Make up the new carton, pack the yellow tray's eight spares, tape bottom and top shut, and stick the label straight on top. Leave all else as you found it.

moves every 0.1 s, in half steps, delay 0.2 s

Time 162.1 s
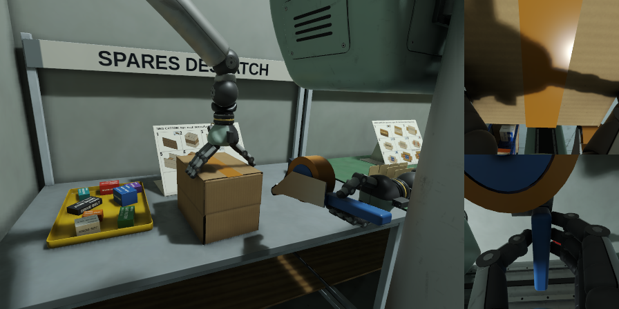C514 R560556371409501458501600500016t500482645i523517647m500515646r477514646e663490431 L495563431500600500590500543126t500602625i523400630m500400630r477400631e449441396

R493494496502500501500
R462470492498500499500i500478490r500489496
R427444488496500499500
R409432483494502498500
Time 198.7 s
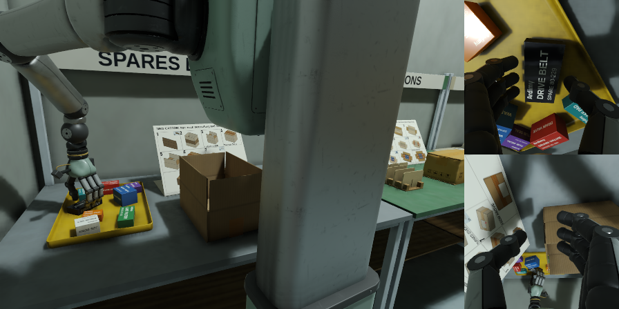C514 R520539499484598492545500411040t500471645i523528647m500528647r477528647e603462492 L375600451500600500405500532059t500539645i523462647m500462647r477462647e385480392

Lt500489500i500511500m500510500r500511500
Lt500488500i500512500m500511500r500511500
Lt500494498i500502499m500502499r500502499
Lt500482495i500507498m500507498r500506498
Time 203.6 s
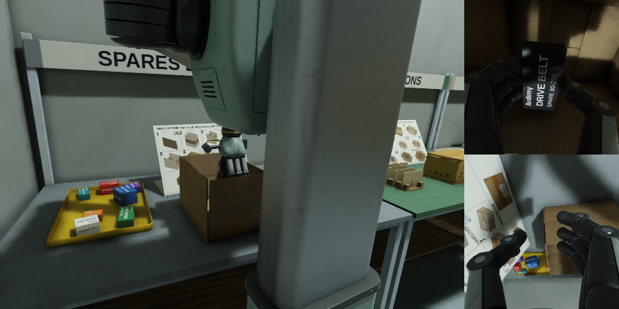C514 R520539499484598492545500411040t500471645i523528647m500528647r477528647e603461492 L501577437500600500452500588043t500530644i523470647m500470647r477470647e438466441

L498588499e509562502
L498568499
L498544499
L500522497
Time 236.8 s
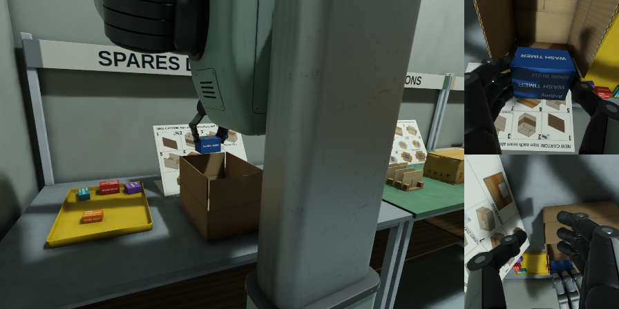C514 R520539499484598492545500411040t500471645i523528647m500528647r477528647e603462492 L480543466493599514412500453069t500544645i523457647m500457647r477457647e425441429

L497612497e510574529
L496610499e511570524
L497606497e514576521
L498606496e510574516
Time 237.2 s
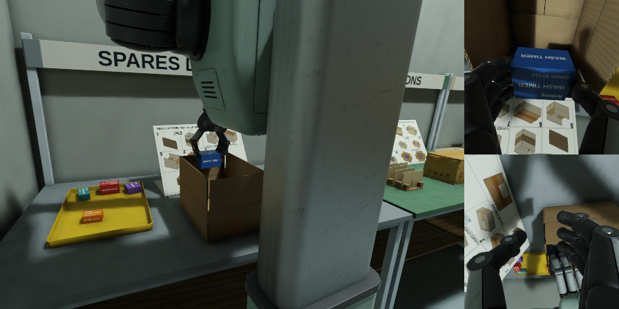C514 R520539499484598492545500411040t500471645i523528647m500528647r477528647e603462492 L481563467492599513412500453069t500544645i523457647m500457647r477457647e427456435

L499600494e513572513
L500590497e512564510
L500566497
L498544496
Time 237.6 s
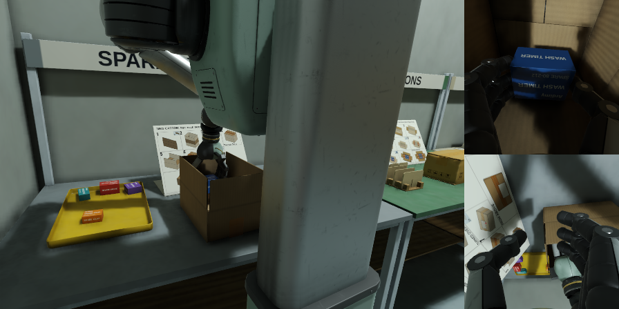C514 R520539499484598492545500411040t500471645i523528647m500528647r477528647e603462492 L481586466493599513412500453069t500544645i523457647m500457647r477457647e430472438

L498522496
hold
hold
hold
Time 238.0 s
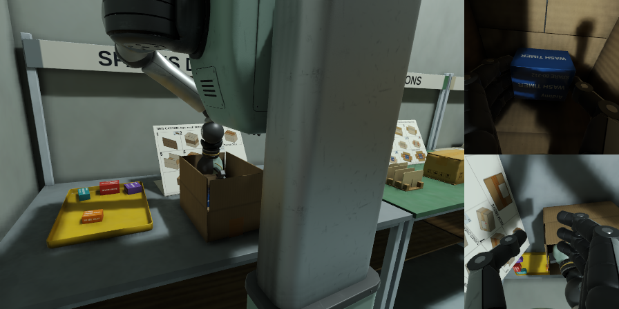C514 R520539499484598492545500411040t500471645i523528647m500528647r477528647e603462492 L481594466492599514412500453069t500544645i523457647m500457647r477457647e430476438

L498502499t500475496i500514499m500514499r500514499
Lt500491500i500505500m500505500r500505500
Lt500501500i500499500m500499500r500499500
hold
Li500499500m500499500r500499500
Lt500501500i500499500m500499500r500499500
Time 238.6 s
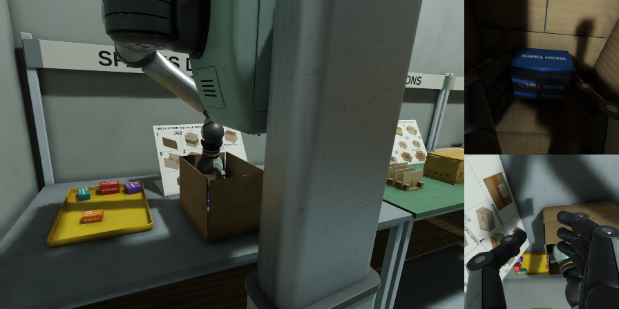C514 R520539499484598492545500411040t500471645i523528647m500528647r477528647e603462492 L481594466493599514412500453072t500546645i523456647m500456647r477456647e430476438

Lt500502500i500497500m500497500r500497500
Lt500507500i500493500m500493500r500493500
Lt500508500i500493500m500493500r500493500
Lt500506500i500496500m500496500r500496500
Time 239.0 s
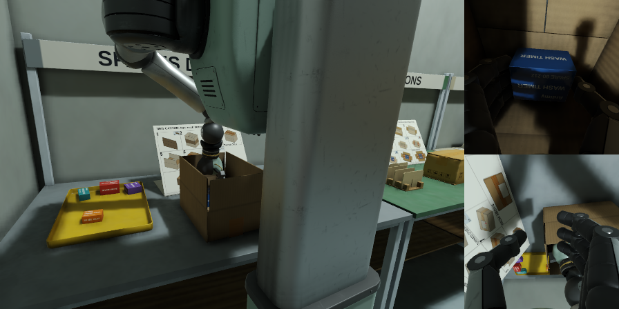C514 R520539499484598492545500411040t500471645i523528647m500528647r477528647e603462492 L481595466493599514412500453078t500548645i523453647m500453647r477453647e430476438

Lt500503500
hold
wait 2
L500490497
L500450497
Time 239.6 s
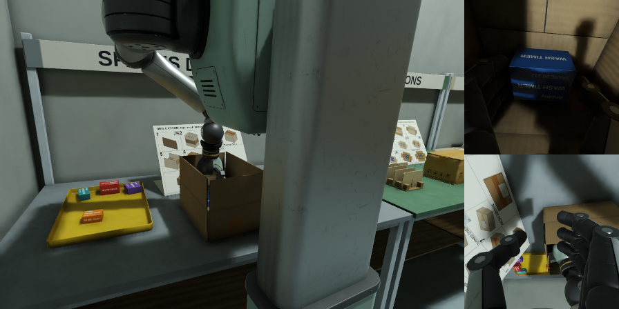C514 R520539499484598492545500411040t500471645i523528647m500528647r477528647e603462492 L481595466493599514412500453087t500553645i523449647m500449647r477449647e430476438

L500408497
L498390496e489424491
L501386496e490418487
L501386496e487424481
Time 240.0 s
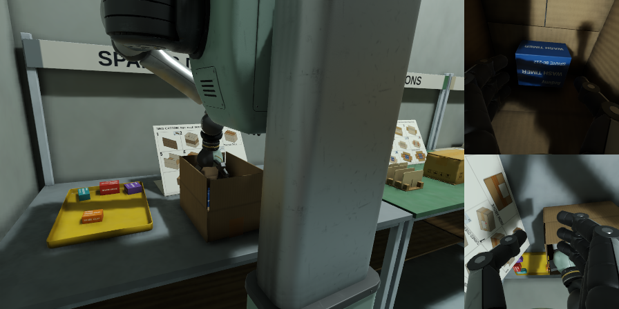C514 R520539499484598492545500411040t500471645i523528647m500528647r477528647e603462492 L481581466493599514412500453087t500553645i523449647m500449647r477449647e428465437

L498390496t500497500i500501500m500501500r500501500e489428478
L494396495t500493500i500505500m500505500r500505500
L485406490t500494500i500508500m500508500r500508500
L449442477500504500500t500493500i500510500m500505500r500505500
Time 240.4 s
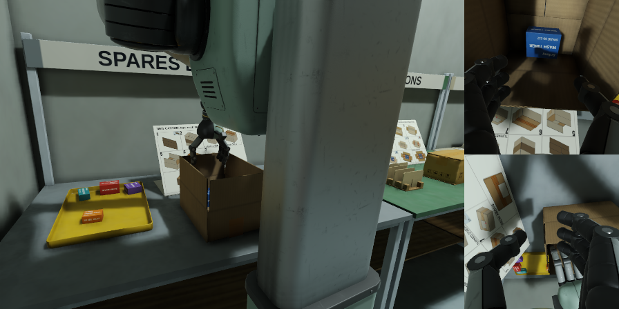C514 R520539499484598492545500411040t500471645i523528647m500528647r477528647e603462492 L480557466493599514412500453086t500552645i523449647m500449647r477449647e425448432

L414482466500506500500t500493500i500505500m500505500r500505500
L396500459500506500500t500499500i500504500m500505500r500505500e418494433
L392502458500508500500t500499500
L395502458500508500500t500499500
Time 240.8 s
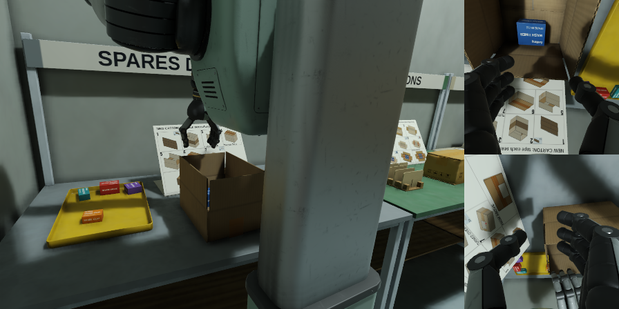C514 R520539499484598492545500411040t500471645i523528647m500528647r477528647e603462492 L467547461493599514411500455071t500545645i523458647m500456647r477456647e410443420

L398502458500508500500m500501500r500501500
L399500459499508502500t500492500i500504500m500504500r500504500
L398504458499508502500t500497500i500501500m500501500r500501500e442512404
L402514462500508500500t500495500i500502500m500502500r500502500e451518408
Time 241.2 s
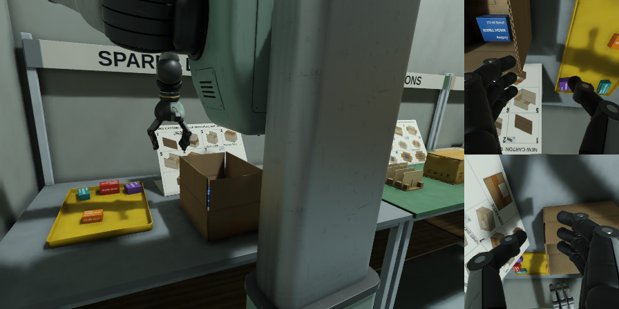C514 R520539499484598492545500411040t500471645i523528647m500528647r477528647e603462492 L444547453494599515408501461068t500544645i523459647m500459647r477459647e393446399

L408524464500506500500t500501500i500499500m500499500r500499500e457526413
L416540467e467536429
L422552470e471552438
L427564472i500499500m500499500r500499500e475564446
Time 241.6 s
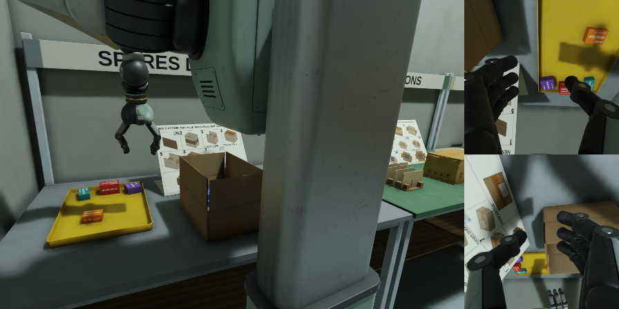C514 R520539499484598492545500411040t500471645i523528647m500528647r477528647e603463492 L423552445495599515406501466062t500541645i523461647m500461647r477461647e383451380

L432572473502500501500e483560455
L433576474e487560456
L433576474e492554462
Re497494500 L432576473
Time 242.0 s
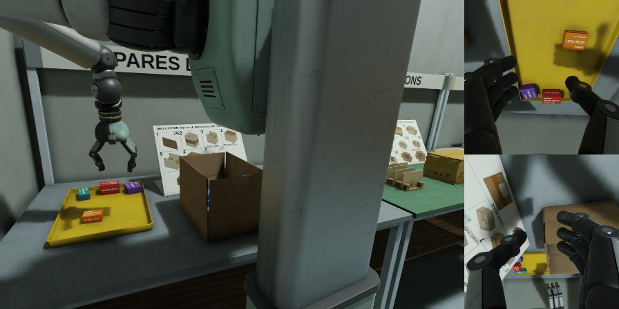C514 R520539499484598492545500411040t500471645i523528647m500528647r477528647e603462492 L407567439495599514406501466064t500542645i523460647m500460647r477460647e378465368

L436568477e496536473
L460542483e497526482
L489514491
L503498500
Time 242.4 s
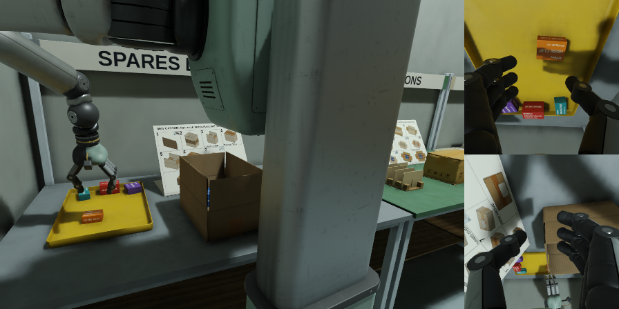C514 R520539499484598492545500411040t500471645i523528647m500528647r477528647e603461492 L392583433495599514406500466064t500542645i523460647m500460647r477460647e378472361

hold
hold
hold
hold
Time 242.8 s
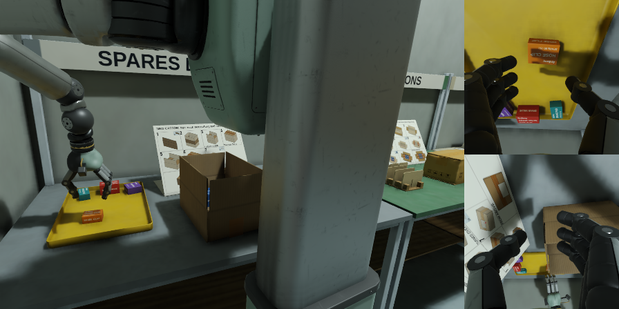C514 R520539499484598492545500411040t500471645i523528647m500528647r477528647e603461492 L392583433495599515406500466064t500542645i523460647m500460647r477460647e378473361

L503496500
hold
hold
hold
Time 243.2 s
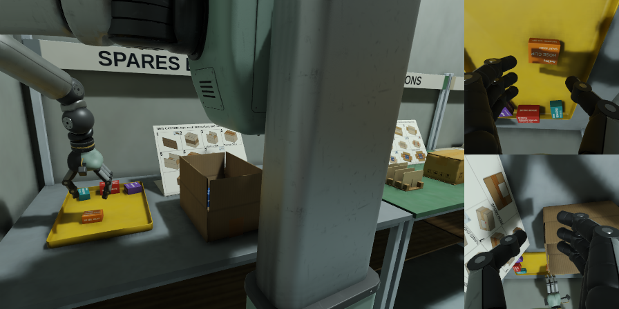C514 R520539499484598492545500411040t500471645i523528647m500528647r477528647e603461492 L392583433495599515406501466064t500542645i523460647m500460647r477460647e378472361

L502532494500498500500
L502562488
L502562488
L501546496502498501500
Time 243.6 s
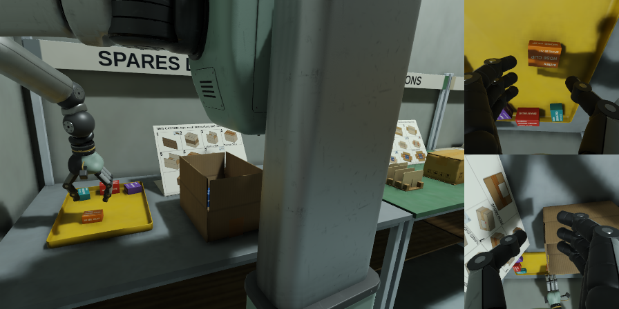C514 R520539499484598492545500411040t500471645i523528647m500528647r477528647e603461492 L392590432495599514406500465064t500542645i523460647m500460647r477460647e378475363

L503540497
L501534498e504530511
L501520498
hold
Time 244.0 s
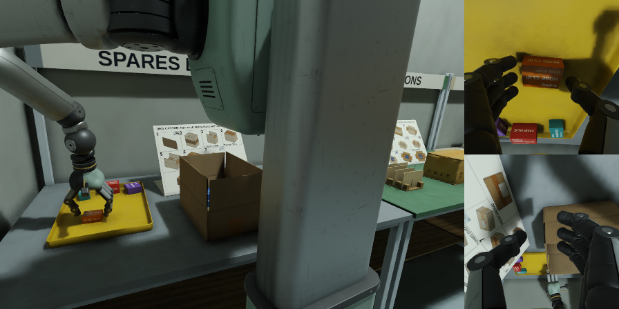C514 R520539499484598492545500411040t500471645i523528647m500528647r477528647e603461492 L393600432495599515406500465064t500542645i523460647m500460647r477460647e378481365

hold
Lt500498500i500502500m500502500r500502500
Lt500495500i500505500m500505500r500505500
Lt500491500i500509500m500509500r500509500
Lt500489500i500511500m500511500r500511500
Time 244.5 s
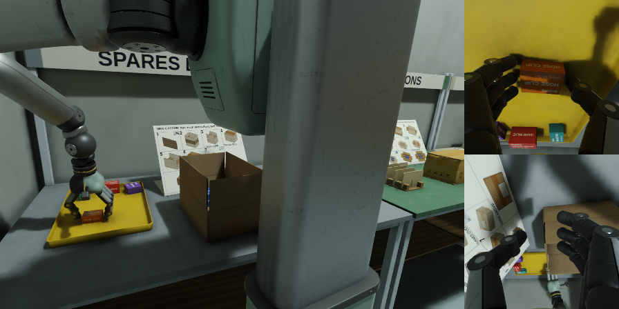C514 R520539499484598492545500411040t500471645i523528647m500528647r477528647e603461492 L392601432495599515407500464063t500541645i523461647m500461647r477461647e378482365

Lt500488500i500511500m500511500r500511500
Lt500493498i500502499m500503499r500502499
Lt500480495i500507498m500508498r500507498
L501500498t500469489i500513496m500514496r500513496
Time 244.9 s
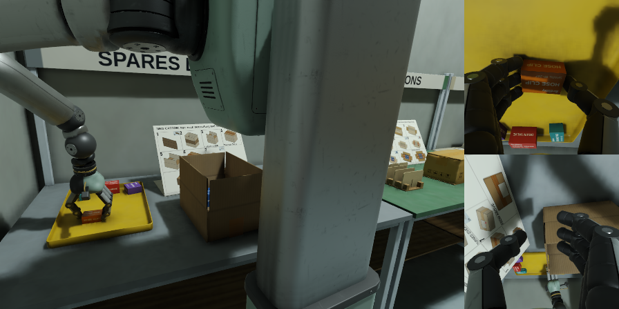C514 R520539499484598492545500411040t500471645i523528647m500528647r477528647e603461492 L392601432495599515407500465051t500536646i523469647m500468647r477468647e378481365

Li500515496m500516496r500515496
Lt500468489i500518496m500519496r500518496
Lt500469489
hold
L501490498i500517496
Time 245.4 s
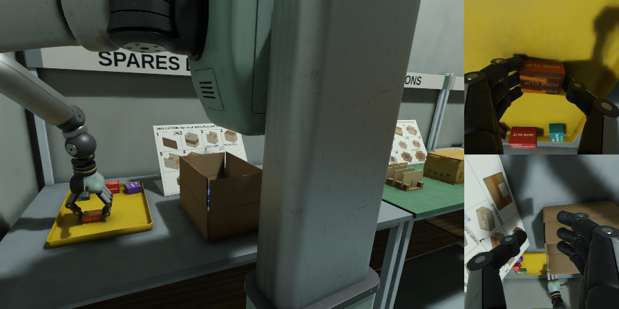C514 R520539499484598492545500411040t500471645i523528647m500528647r477528647e603461492 L392601432495599515407500465049t500534644i523468647m500467647r477468647e378482365

L501450498
L507410501
L526396503
L545398505
L558406508e498464519
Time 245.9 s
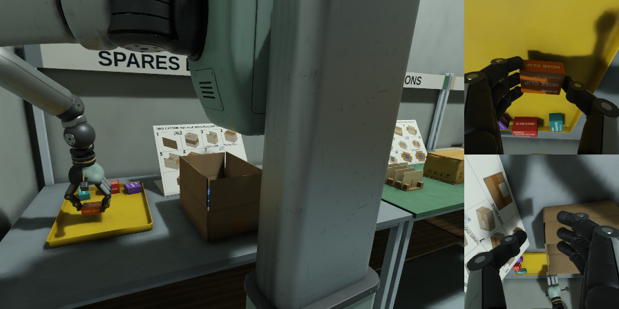C514 R520539499484598492545500411040t500471645i523528647m500528647r477528647e603461492 L393588432495599515406500465049t500534644i523468647m500467647r477468647e378476360

L568414512e502460535
L581426514497496500500e504466555
L590434516498492499500
L594442517498490499500
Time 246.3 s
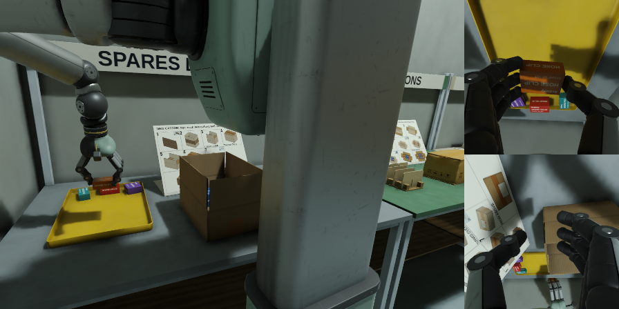C514 R520539499484598492545500411040t500471645i523528647m500528647r477528647e603461492 L406568434494599515407500464049t500534644i523468647m500467647r477468647e378468365

L598446516498490499500e524456594
L600446517498490499500e534434600
L598448516500490500500e547422600
L597458517500492500500e554436598
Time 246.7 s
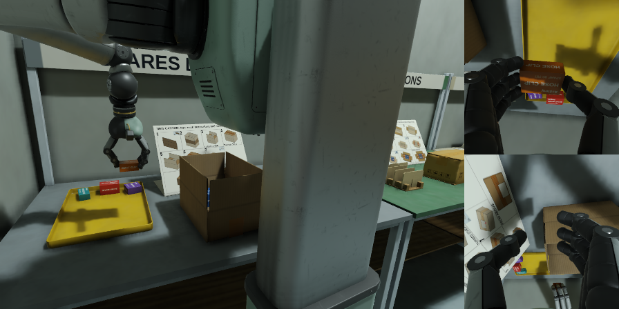C514 R520539499484598492545500411040t500471645i523528647m500528647r477528647e603461492 L427556439493599515410500457049t500534644i523468647m500467647r477468647e383458384

L597470517498494499500e564444596
L595484516e572452592
L594494515e574470586
L594500517500500500500
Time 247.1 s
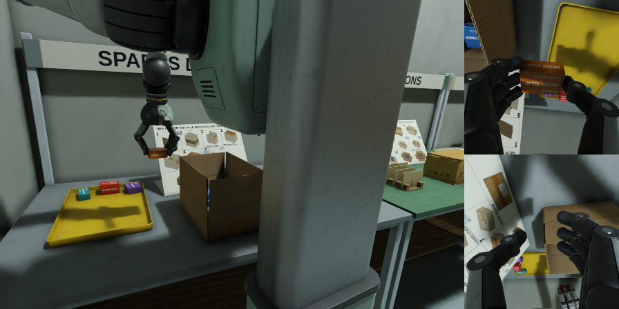C514 R520539499484598492545500411040t500471645i523528647m500528647r477528647e603461492 L448548443492599514412500453049t500534644i523468647m500467647r477468647e397445405

L594502517
L593500516
L595502516
L594502515e585498557
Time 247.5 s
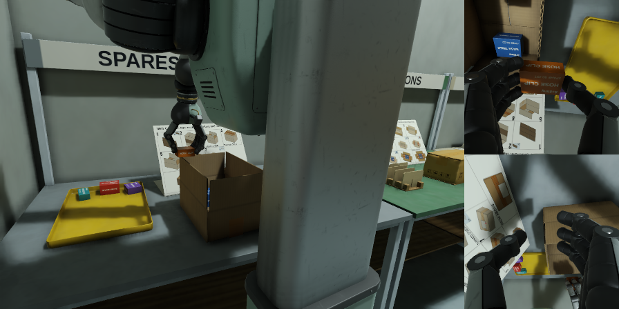C514 R520539499484598492545500411040t500471645i523528647m500528647r477528647e603461492 L469548447492599514412499452049t500534644i523469647m500467647r477468647e414443423

L587500514e592474542
L553500507e560474521
L516500500
L498498496
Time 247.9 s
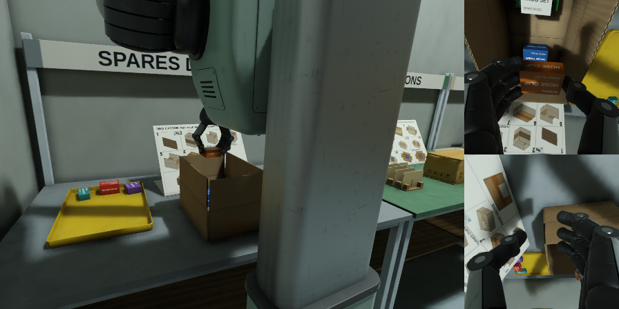C514 R520539499484598492545500411040t500471645i523528647m500528647r477528647e603461492 L489549451492599514412499453049t500533644i523469647m500467647r477468647e432440432

hold
hold
hold
hold
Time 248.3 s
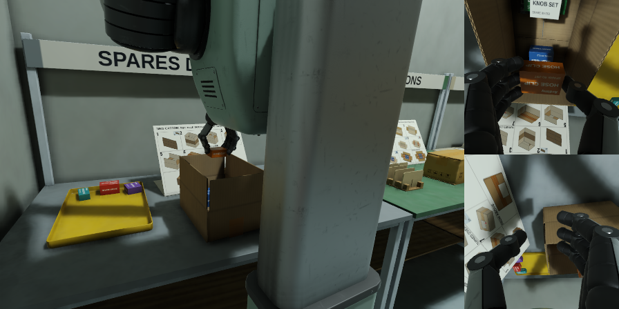C514 R520539499484598492545500411040t500471645i523528647m500528647r477528647e603461492 L489549451493599514412500452049t500533644i523469647m500467647r477468647e432440432

L498500496
hold
hold
hold
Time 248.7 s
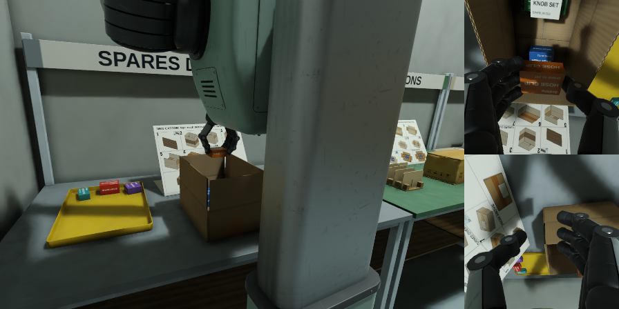C514 R520539499484598492545500411040t500471645i523528647m500528647r477528647e603461492 L489549451492599514412500453049t500533644i523469647m500467647r477468647e432440432

hold
L501544498
L501592498
L500612497e518584532
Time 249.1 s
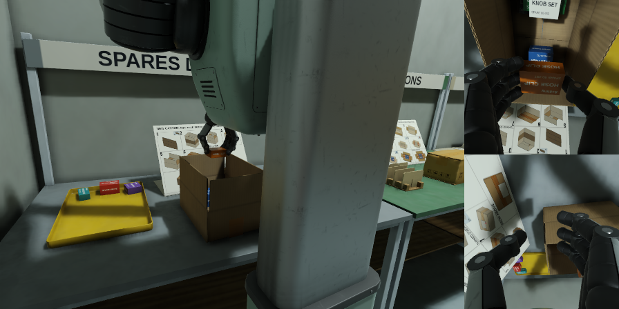C514 R520539499484598492545500411040t500471645i523528647m500528647r477528647e603461492 L489550451493599514412500452049t500533644i523469647m500467647r477468647e432442434

L497612497e515578525
L497610497e516582521
L498606496e515586517
L498600496e513580513
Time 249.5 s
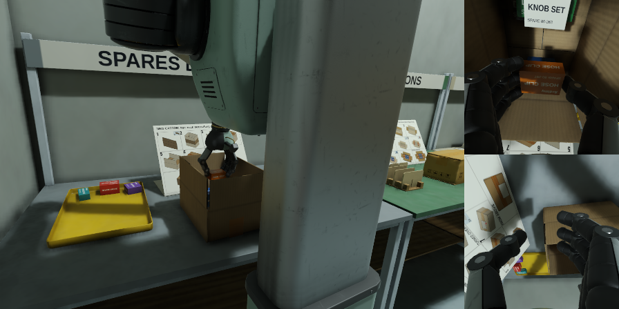C514 R520540499484598492545500411040t500471645i523528647m500528647r477528647e603461492 L489575451492599513412500453049t500533644i523469647m500467647r477468647e436461440

L498592496
L498562499
L498534499e494542495
L500522497e487534494
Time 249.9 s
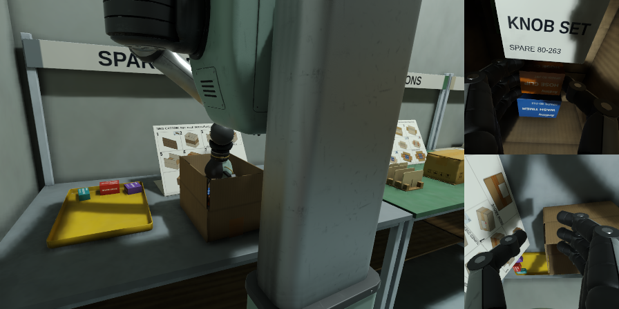C514 R520539499484598492545500411040t500471645i523528647m500528647r477528647e603461492 L489596451492599513412500453049t500533644i523469647m500467647r477468647e439476441

L500518497e488534493
L500510497e495518496
hold
hold
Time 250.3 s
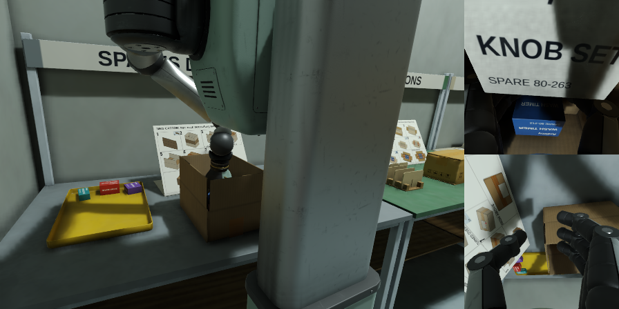C514 R520539499484598492545500411040t500471645i523528647m500528647r477528647e603461492 L489601451493599514412500453049t500534644i523469646m500467647r477468646e437482440

Lt500476493i500512497m500515496r500514497
Lt500492498i500504499m500505499r500505499
Lt500501500i500499500m500499500r500499500
hold
Li500499500m500499500r500499500
Lt500500499i500499500m500499500r500499500
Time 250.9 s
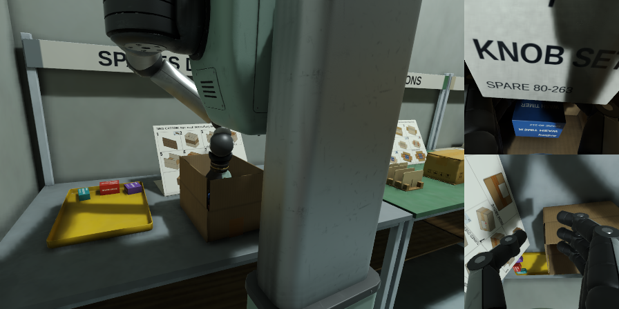C514 R520539499484598492545500411040t500471645i523528647m500528647r477528647e603461492 L489601451493599514412500453052t500536644i523468646m500466647r477466647e437482440

Lt500502500i500497500m500497500r500497500
Lt500507500i500492500m500493500r500493500
Lt500509500i500489500r500493500
Lt500506500i500493500r500495500
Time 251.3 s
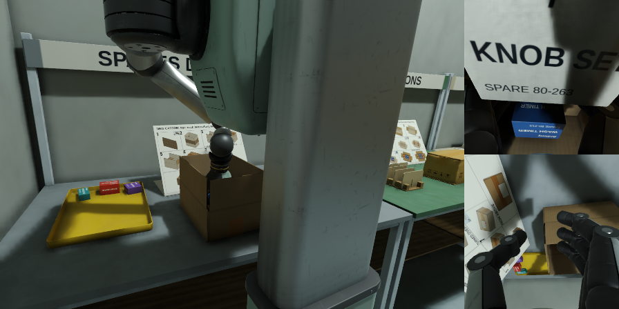C514 R520539499484598492545500411040t500471645i523528647m500528647r477528647e603461492 L489601451493599514412500453057t500538644i523464646m500463647r477463647e437482440

Li500498500
Lt500500501
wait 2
L500492497
L500452497
L500408497
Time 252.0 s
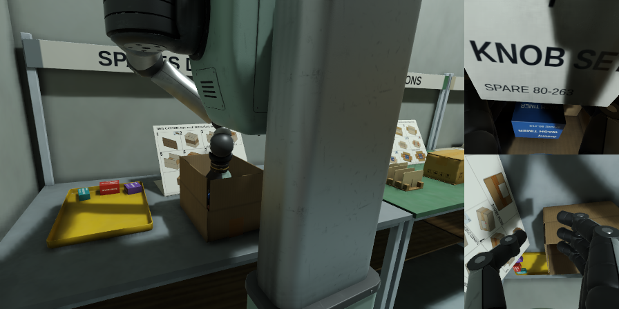C514 R520539499484598492545500411040t500471645i523528647m500528647r477528647e603461492 L489601451493599514412500453067t500543645i523458646m500458647r477459647e437482440

L500388497e485418496
L499388494e488416493
L499388494e487416487
L500386497
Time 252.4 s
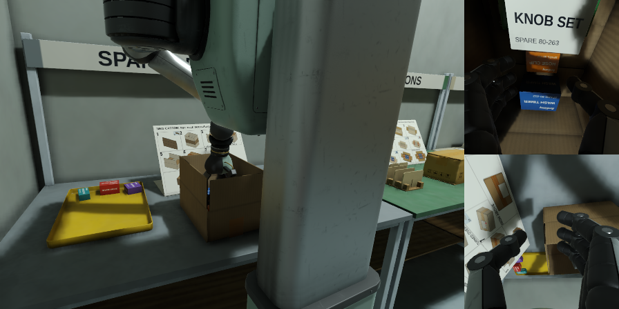C514 R520539499484598492545500411040t500471645i523528647m500528647r477528647e603461492 L489582451493599514412500453067t500543645i523458646m500458647r477459647e433466439

L500388497t500499500i500501500m500501500r500501500
L496394499499502502500
L475414508497516500500
L452440518496532499500
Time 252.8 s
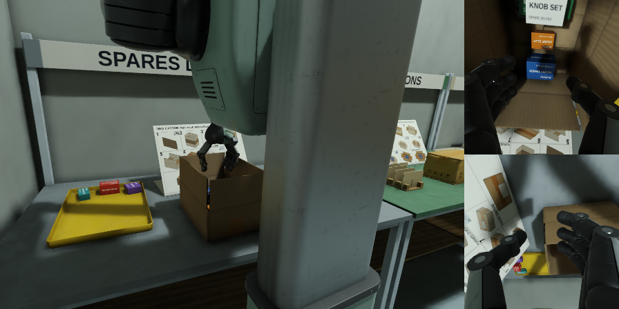C514 R520539499484598492545500411040t500471645i523528647m500528647r477528647e603461492 L489557451493599514412500453067t500543645i523459646m500459647r477459647e430448435

L423472528496550499500e422478444
L403492537496564499500
L395500543497570500500
L396502542498572499500
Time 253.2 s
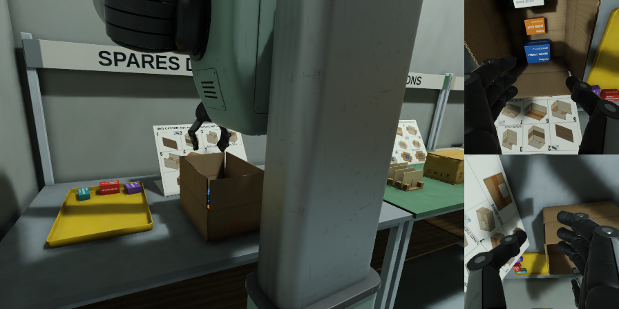C514 R520539499484598492545500411040t500471645i523528647m500528647r477528647e603461492 L476547456497599513402500481066t500542645i523459646m500459647r477459647e414443422

L396500542501572498500e441504442
L397500540503572500500e455502451
L399500542503572500500e468502461
L399504542504570498500e477506471
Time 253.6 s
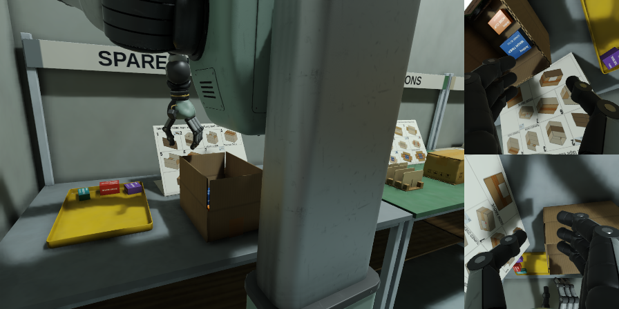C514 R520539499484598492545500411040t500471645i523528647m500528647r477528647e603461492 L454547466505599511406501533066t500542645i523459646m500459647r477459647e400444410

L403516540506562499500e486510486
L408528536506550499500e493516499
L419542532504530501500e492538509
L426556530e492558516
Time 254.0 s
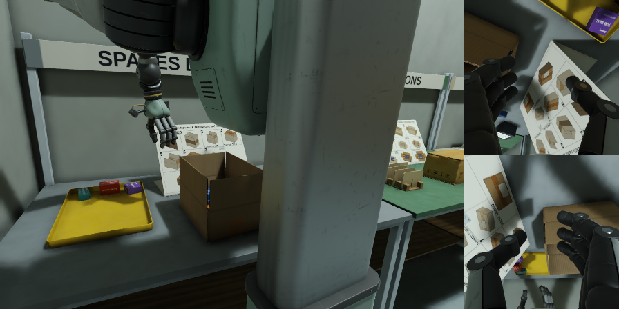C514 R520539499484598492545500411040t500471645i523528647m500528647r477528647e603461492 L432550475512599509432501574066t500542645i523459646m500459647r477459647e396446405

L430566528e496560520
L432570527e501568524
L433572525
L433572525
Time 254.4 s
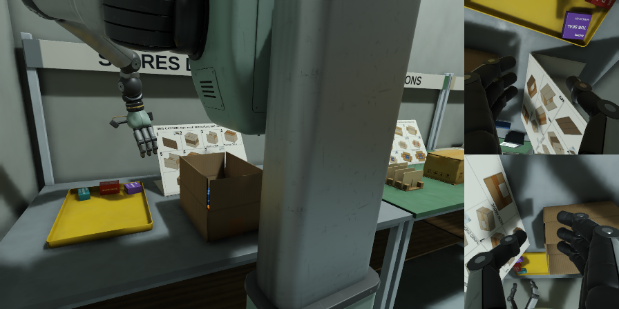C514 R520539499484598492545500411040t500471645i523528647m500528647r477528647e603461492 L416563482513599509439500579066t500542645i523459646m500459647r477459647e395459409

L433570528
L439566525e526570534
L463540514e519550521
L487512503e508520512
